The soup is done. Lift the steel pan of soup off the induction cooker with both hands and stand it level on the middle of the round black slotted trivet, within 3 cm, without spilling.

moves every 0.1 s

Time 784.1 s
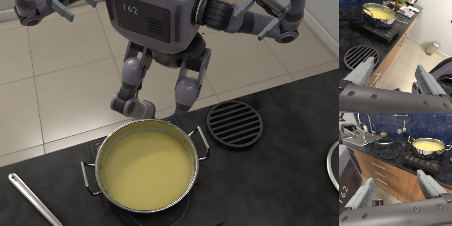C555 R435656454577535446447486416094e363698507 L558661442428548449438490578094e612703489

hold
R500500497501501499500 L498499497500499500500
R501500492502503498500 L495498492501497500500
R502499486504505496500 L491496485501495500500
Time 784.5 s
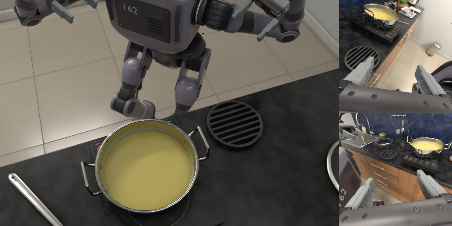C555 R436656452576535445445489417094e363698506 L557660440430548447436490576094e613702489

R502498480507506494500 L488494479501493500500
R503498474508508492500 L485493474502491500500
R504498471509510491500 L483493470502490501500
R504498468510511490500 L481493467502489501500e507472482
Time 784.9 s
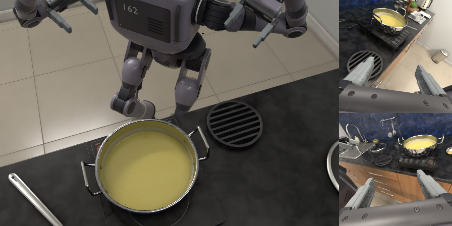C555 R437655440572533440434507425094e365695501 L550658428437550440426487566094e616693485

R504498467510511490500 L481494467502488501500e505471474
R504499468510511490500 L481495467502488500500
R504499468510511490500 L481495467502488500500
R504500467510511490500 L481495466502488501500
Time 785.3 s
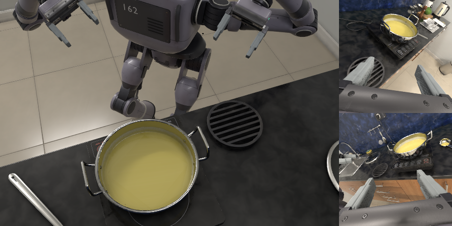C555 R439655426567533433425529440094e368693494 L541655413449552432416485551094e617680471

R504501467510511490460 L481496466502488501460
R504501468510511491460 L482498466502488501460
R504501469510511491460 L481499466502488501460
R504501470510511490500 L482499466502488500500
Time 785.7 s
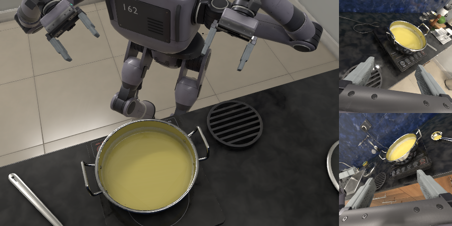C555 R441655412560535428422548459082e373689486 L533655398461554426408482535091e610673446

R504502470509511490500 L483500466502487500500e464499443
R504502471509510490479 L484502467502487500470
R505503472510510490500 L485502468502487500500
R505504473510511491500 L486504468503487500500e469495471
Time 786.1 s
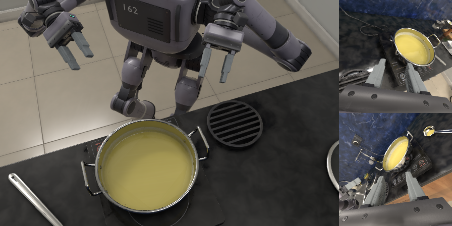C555 R443657399553538424426564480046e379687479 L526655384476557422403480516046e595672425

R505505474510511491500 L488504470502487500500e475491480
R505505475510511490500 L490505472502487500500e481490486
R505505476510511490500 L491506473502487500500e482490488
R506507477510511491500 L493508474502487501500e482493489
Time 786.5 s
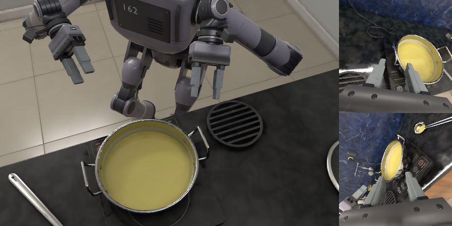C555 R445659388546542422435576502046e386684473 L521658371492560421402480495046e585668417

R506507478510511491500 L494509476502487501500e484492491
R505507481509510491500 L497509479502488500500e487490494
R505507484508509491500 L499508483502489500500e490490496
R504507487507508493500 L500508486502490501500e493494497
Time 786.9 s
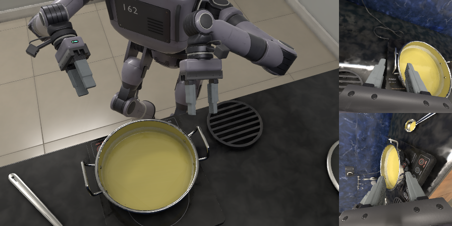C555 R447662380541547422446582520046e392682469 L520661363504563422404480479046e579665414

R504505490506507494500 L501507490501492501500
R503504493505505496500 L501505493501495500500
R502503496503503497500 L501504496501497500500
R501502498 L501502498500498500500e499498500
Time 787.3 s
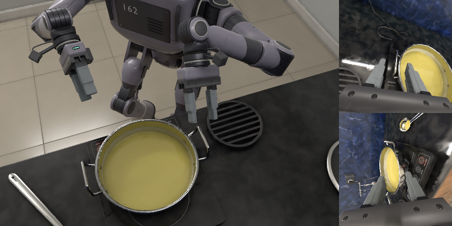C555 R448664377538550422453583530046e396681467 L520664360511564424407480470046e576664413

R500501499 L500501499e500496501
hold
hold
L500500499
L500503495500499500500
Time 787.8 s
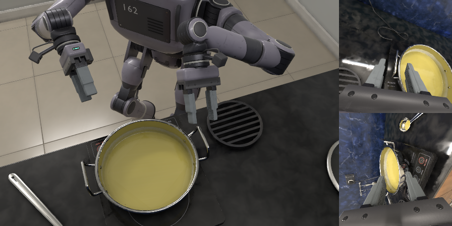C555 R448664377538550422454583530046e396681466 L520664359511564424407480469046e577663413

L499508489
L499512484
L500515481500499500500
L502514483
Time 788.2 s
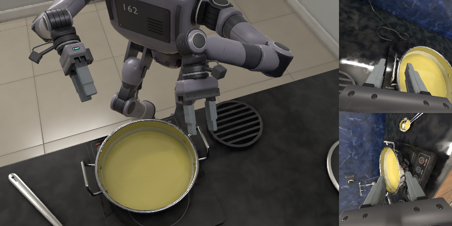C555 R448664377538550422454583530046e396681466 L520669353513564424408480467046e576665412

L501511487500500500460
L501507491500500500460
L501505494500500500460
hold
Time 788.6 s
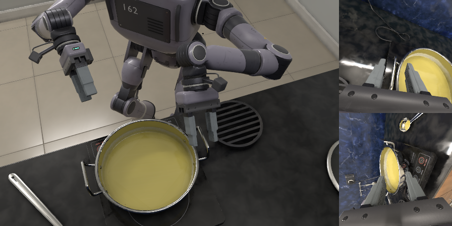C555 R448664377538550422454583530046e396681466 L520672348513564425408480467046e576667412

hold
L501500500500500500478
hold
hold
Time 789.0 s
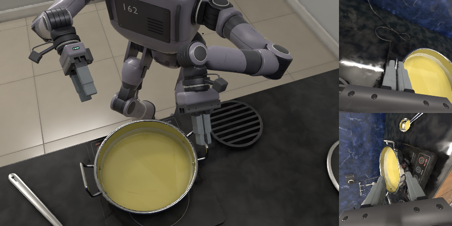C555 R448664377538550422454583530046e396681467 L520672348512564425408480468007e576667412

hold
hold
hold
L500500499500500500500
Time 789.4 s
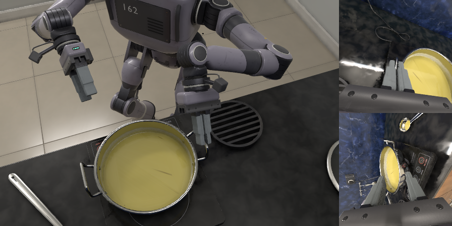C555 R448664377538550422454583530046e396681466 L520672348512564425408480468007e576667412

L500500498500501500500
L501500496500503500500
L501500493500506500500
L502500490500509500500
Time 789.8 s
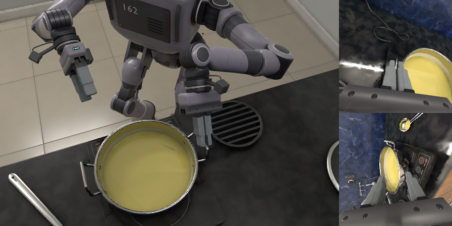C555 R448664377538550422454583530046e396681466 L521672347509565424406480471007e577667413

L502500489500511500500
L501501487500513500500
L500501485500515500500
L500501483500517500500
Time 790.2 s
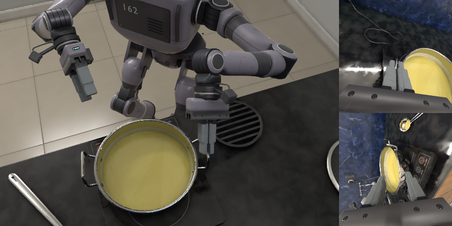C555 R448664377538550422454583530046e396681466 L521672341495564424403480489007e581669415

L499501481500518500500
L498501480500518500500
L496501480500518500500
L494502480500519499500
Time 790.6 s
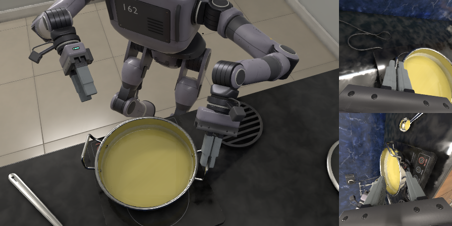C555 R448664377538550422454583530046e396681467 L520672333474564428403479516007e582671415

L492502480500518499500
L492502482500517500500
L491502484500515500500
L491502486500513500500
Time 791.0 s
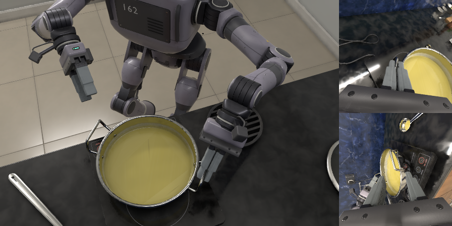C555 R448664377538550422454583530046e396681467 L517672325456564437411479540007e577671412

L491502488500512499500
L492502490500510499500
L493502493500507499500
L495502495500505500500
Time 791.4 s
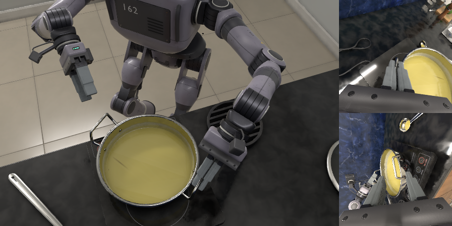C555 R448664377538550422454583530046e396681466 L514672321448564444418480553007e571670410

L496502497500504500500
hold
hold
hold
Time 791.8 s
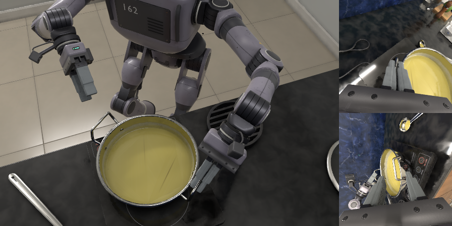C555 R448664377538550422454583530046e396681466 L513672320446564445419479555007e569669409

R503503495
R506506489
R508509484
R510511481
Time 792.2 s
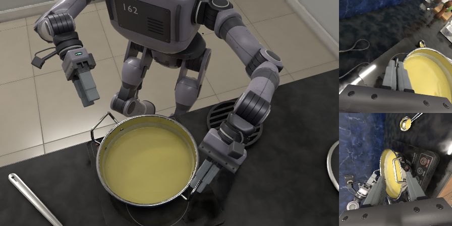C555 R451666373538550422454583530046e399681465 L513672320446564445419479555007e569669409

R510513480501501500500 L499502500500500500500
R510512481
R508510484
R506509487499500500460
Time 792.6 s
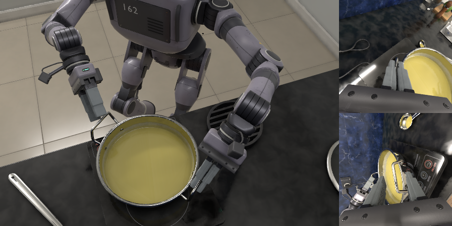C555 R455671365538550422454583532046e406680462 L513672320446564445419479555007e569669409

R504506491499500500460
R502504494500500500460
R501502497
hold
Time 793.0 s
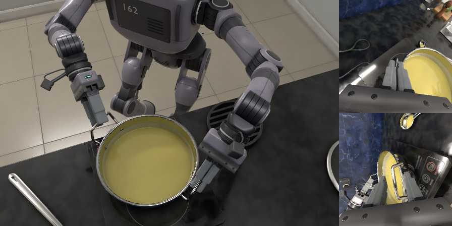C555 R456673362538550422454583531040e408680461 L513672320446564445419479555007e569669409

R500500500500500500475
hold
hold
hold
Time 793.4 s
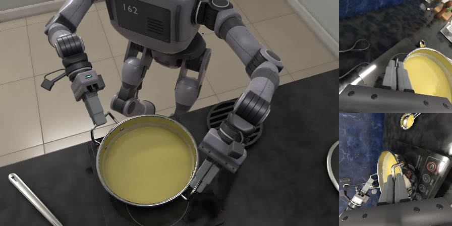C555 R456673362538550422454583531007e408680461 L513672320446564445419479555007e569669409

hold
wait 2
R500496500 L499498500
R500492500 L499494500
R500484500 L499486500
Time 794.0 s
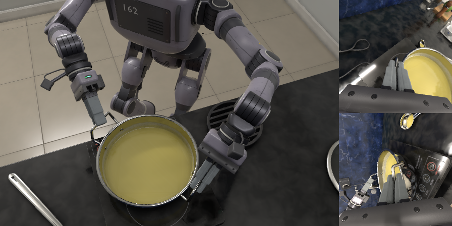C555 R456673361538551423454583532007e408680461 L513672319447565446419479555007e569669409

R500476501 L499477501
R500472503 L499471503
R501473505 L500474504
R501483503 L500482503
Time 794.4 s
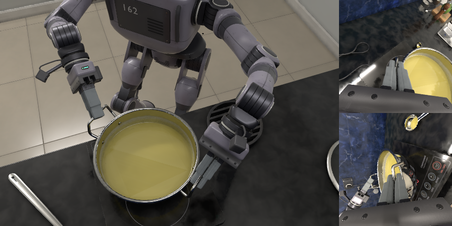C555 R456664361537551423453582532007e410673461 L513664319447565446419479555007e565664408

hold
hold
hold
R501495503 L501495504
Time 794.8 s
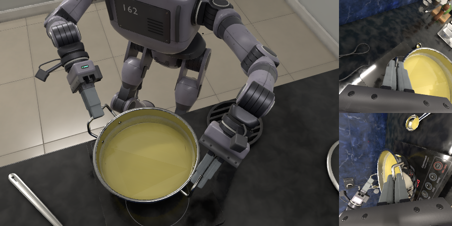C555 R456664361538551423454583532007e411672461 L513663319447565446419480555007e565663408

R502495504 L503494505499499500500
R505495505499499499500 L506495507
R507496507 L509495509499498501500
R511496509499498499500 L513495512499498501500
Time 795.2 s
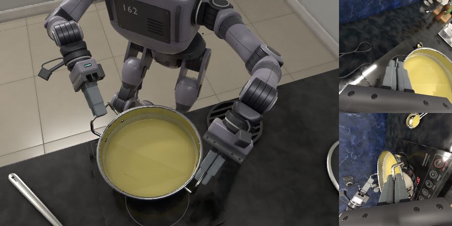C555 R458664363539551423453583531007e411673461 L516663322448565445418480554007e568664409

R513496510499497499500 L516495515499497501500
R517496512499497499500 L520495519499497501500
R520496514499497499500 L524495521500496501500
R524496516499496499500 L528495524500496501500
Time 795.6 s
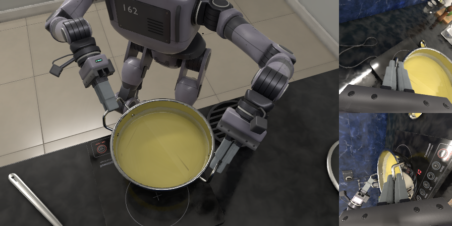C555 R465663366542551425452583529007e411674461 L524663328450565443416480551007e579667414

R526496517499495499500 L531495527499495501500
R528496519499495499500 L534495529499495501500
R530496520499495499500 L535495531499495501500
R532496520499494499500e512507497 L537495533500494500500
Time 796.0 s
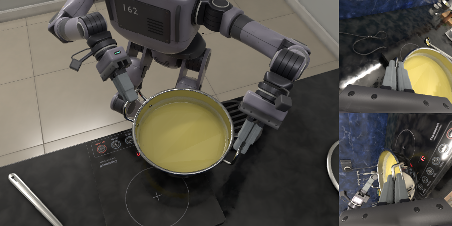C555 R478663374548551428450583525007e413675460 L541663341455565439412480543007e593671424

R533496520499494499500e513506497 L538494533500494500500
R534496521499494499500e511503498 L539495534499494501500
R534496521499494499500e511500498 L538496535499494501500
R533496520499494499500e511497498 L537495534500494501500
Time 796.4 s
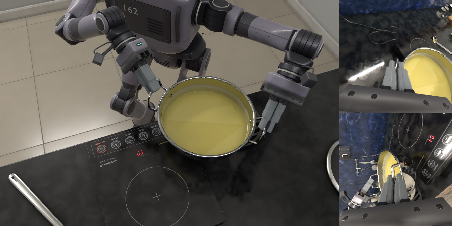C555 R493663382554551433448583520007e418677459 L558663354461565435409480536007e605673438

R532496519499494499500e507491499 L535495532500494501500
R531497519499494499500e506488499 L534495531499494501500
R530497518499495499500e506489500 L532496530500495501500
R527500517500495499500e506491500 L529499527500495501500
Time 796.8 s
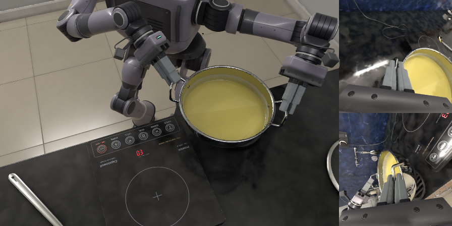C555 R506664390559551437447583516007e421673459 L574663367466565432406480528007e613676452

R524504514499495499500e504494500 L525504524500495500500e510508529
R521510513499496499500e502496500 L521509521499496500500e507510531
R519514512500497499500 L518514519500497500500e506511529
R515516509500497499500 L514516516500497500500
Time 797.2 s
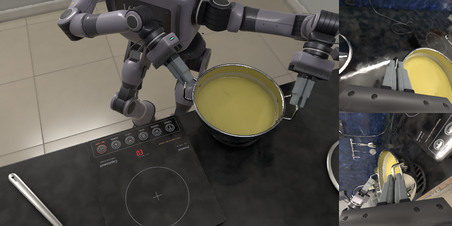C555 R515670394562550440446583513007e423672459 L583669375469565430405480524007e616680465

R511518507 L510517512
R508518505500498499500 L506518509
R505517504 L503517506500499501500
R503516503 L500515504
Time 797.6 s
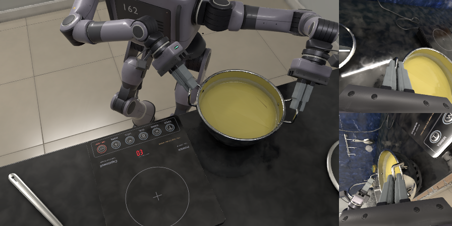C555 R518679396563551441445583512007e423677458 L587679378470565430404480522007e617682475

R501512502 L499511502
R501509501 L498508502
R501506501 L498505502
R500504501499500499500 L498503501
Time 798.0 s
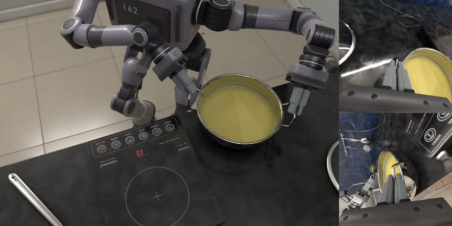C555 R518684396564550442446583512007e422680459 L587683378471564429404480521007e617683478

R500503501 L498502501
R501503500 L498504501
R501503500 L499505501
hold
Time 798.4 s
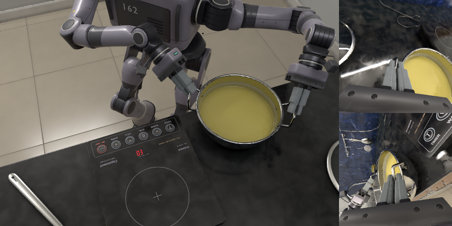C555 R518684396564549441446584512007e422681459 L587683378470564429404480522007e617683479

hold
R501506500501500501539 L499507500501500500539
R501505500 L499507501
R501505501
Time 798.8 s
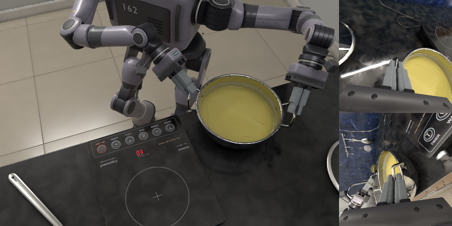C555 R518684396564549441446584512007e422681459 L587683378471564429404480522007e617683479

hold
R500504501 L501504501
R496502499 L502500502
R493498503500500500500 L502496505
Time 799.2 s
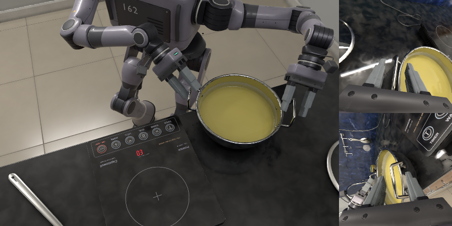C555 R517685397564550442446583512046e422682459 L586684379470565430404480522046e617683480

R490493507 L504491510e500504504
R483486514 L508481518e500505506
R477479521 L511473525e500503508
R473472524e473485505 L512466529500500500500e500501506
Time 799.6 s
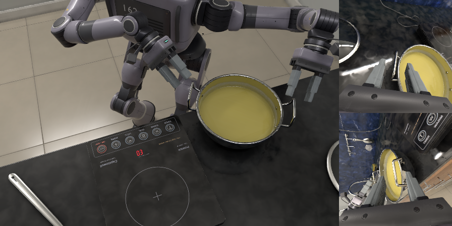C555 R511679403564550441446583512046e414680460 L590676386471564429404480521046e617685482

R475470523 L511465528e500498500
R480474518 L509470521
R486480513 L506477515
R491487508 L503485509
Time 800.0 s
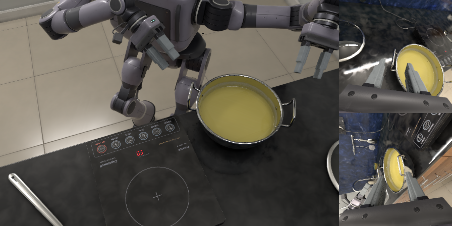C555 R501667412564550441446583512046e406674462 L594662397471564429404480522046e617683482

R495492504 L502491505
R498496501 L501496502
hold
hold
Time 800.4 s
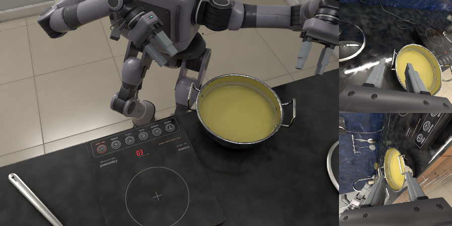C555 R500665412564550442446583512046e405673463 L594661397471564429404480521046e617682481

hold
hold
hold
hold
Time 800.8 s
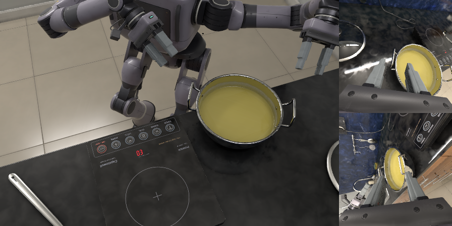C555 R500665412564550442446583512046e405673463 L594661397471565429404480522046e617682481

hold
hold
hold
hold
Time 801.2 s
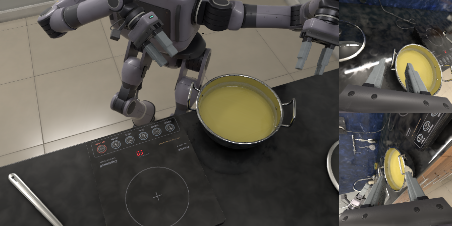C555 R500665412564550442446583512046e405673463 L594661397471565429404480522046e617682481

done
